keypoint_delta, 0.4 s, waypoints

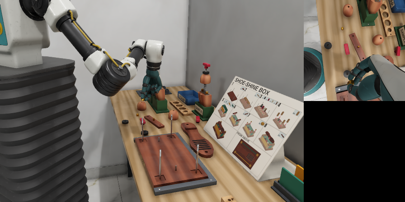R -38 348 1059, -38 82 -42, 35 55 76, 5, tips 16 36 124, 24 58 125, 6 55 125, -10 43 56, -22 42 51. Base. Camera 536, 0 33 94, 100 1 0

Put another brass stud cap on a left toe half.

R459508531556529515534515513t501511497i499495498m500495498r500499500l501500500 B500500500
